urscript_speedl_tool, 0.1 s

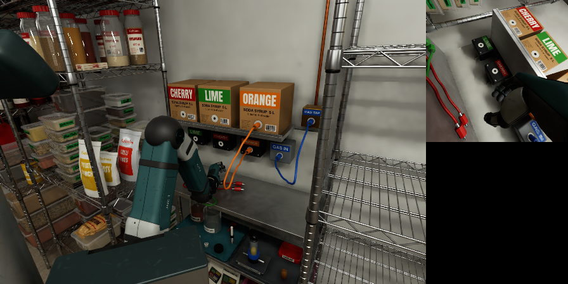R 22 555 956, 49 62 62, -3 -69 72, 38, tips 15 21 124, 24 73 125, 6 74 125. Base. Camera 1513, -2 37 93, 100 4 0

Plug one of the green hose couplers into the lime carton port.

speedl(in_tool([0.096, -0.093, -0.035, 0.46, 0.55, 0.26]), a=5)
rq_move(155)
set_thumb([0.000, 0.000, 0.000])
set_index([0.000, 0.000, 0.000])
set_middle([0.000, 0.000, 0.000])
set_base([0.000, 0.000, 0.00])
